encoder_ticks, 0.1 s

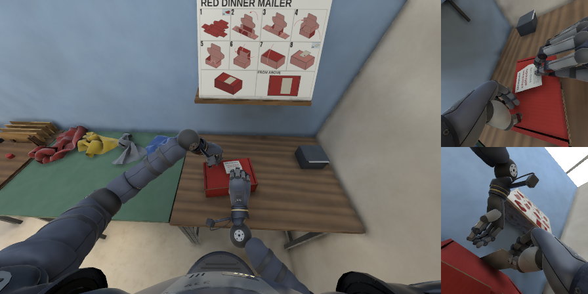R joints -14 12 -43 108 71 46 -81, 450 -53 1014, 91 -6 -40, 40 5 91, 0, tips 16 42 124, 22 53 125, 4 54 125, -13 49 121, -28 51 109. L joints 41 24 -51 102 45 -77 7, 507 36 993, -7 7 -100, -66 75 10, 15, tips 15 -32 125, 21 -62 125, 4 -62 125, -13 -62 122, -28 -64 109. Torso joints 836. Base. Head 1 49. Camera 128 1 1544, 66 1 -75, 1 -100 0
1892,2180,1562,3280,2854,2576,1122,0,16,42,124,22,53,125,4,54,125,-13,49,121,-28,51,109,2515,2325,1468,3213,2555,1169,2124,15,15,-32,125,21,-62,125,4,-62,125,-13,-62,122,-28,-64,109,836,0,0,2048,2056,2602

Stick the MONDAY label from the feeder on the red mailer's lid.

1888,2190,1552,3255,2831,2598,1158,0,16,52,120,21,46,122,4,50,123,-12,49,122,-28,51,109,2538,2284,1451,3161,2587,1196,2051,16,15,-32,124,21,-62,125,4,-62,125,-13,-62,122,-28,-65,109,836,0,0,2048,2054,2602
